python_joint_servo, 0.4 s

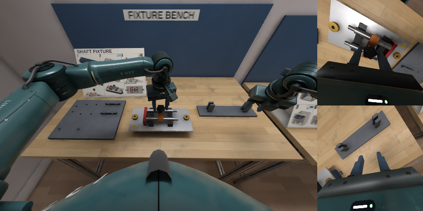R joints 70 83 -68 122 -112 83 63, 431 -398 152, 37 -17 -91, -40 -92 1, 38. L joints 87 12 -88 87 -93 91 -93, 455 -9 122, 0 0 -100, -21 98 0, 44. Torso joints 426. Base. Head 0 46. Camera 110 0 491, 70 0 -72, 0 -100 0
right.servo_j([1.228, 1.443, -1.187, 2.126, -1.962, 1.440, 1.096])
right.gripper.move(0.038)
left.servo_j([1.525, 0.213, -1.536, 1.523, -1.620, 1.595, -1.621])
left.gripper.move(0.044)
torso.move(0.426)
base.move(0.000, 0.000, 0.000)
head.move(0.000, 0.798)

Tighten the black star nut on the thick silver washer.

right.servo_j([1.229, 1.442, -1.187, 2.126, -1.962, 1.441, 1.097])
left.servo_j([1.616, 0.354, -1.471, 1.690, -1.597, 1.647, -1.252])
head.move(0.002, 0.797)
